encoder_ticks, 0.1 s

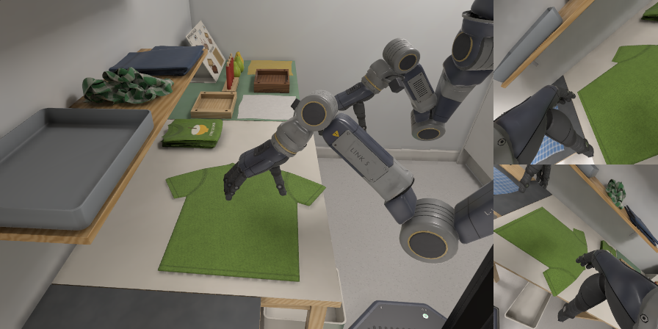R joints 82 28 -76 139 27 -103 19, 358 -236 1050, 0 0 -100, 100 -1 0, 96, tips 15 -12 123, 21 105 124, 4 106 125, -13 106 122, -28 104 102. L joints -21 43 -5 82 -12 -90 22, 584 22 1036, 0 0 -100, -100 0 0, 96, tips 15 12 123, 21 -105 124, 4 -106 125, -13 -107 122, -28 -104 102. Torso joints 673. Base. Camera 545 588 1505, 9 -81 -57, -100 -9 -2
2985,2369,1178,3633,2350,872,2261,96,15,-12,123,21,105,124,4,106,125,-13,106,122,-28,104,102,1809,2534,1997,2976,1913,1022,2293,96,15,12,123,21,-105,124,4,-106,125,-13,-107,122,-28,-104,102,673,0,0,2048

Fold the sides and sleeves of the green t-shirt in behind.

3013,2343,1138,3622,2310,891,2253,90,15,-2,126,21,99,126,4,101,125,-13,104,122,-28,102,103,1811,2510,1996,2997,1912,1026,2293,90,15,2,126,21,-99,126,4,-101,125,-13,-103,122,-28,-102,103,673,0,0,2048
